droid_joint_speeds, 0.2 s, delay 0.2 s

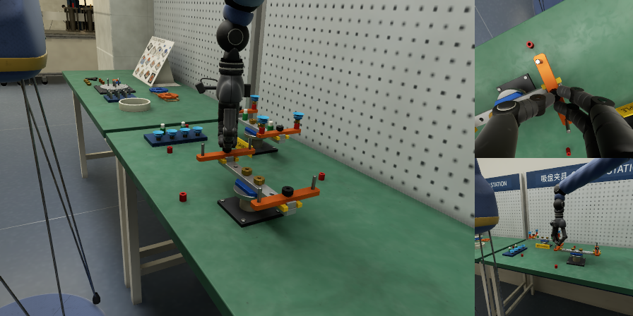R joints 93 53 -113 127 -73 -11 98, 562 -283 135, 1 -1 -100, 43 90 -1, 0, tips 0 -10 171, 15 14 176, -15 10 175. Torso joints 837. Base. Camera 152 -1046 446, 46 80 -38, 88 -48 6

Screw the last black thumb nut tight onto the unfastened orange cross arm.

[0.02, -0.02, -0.03, 0.01, 0.01, -0.02, -0.68, 0.70, 0.000, 0.003, -0.001, 0.000, -0.008, -0.003, 0.000, -0.010, -0.002, 0.006, 0.000, 0.000, 0.00]
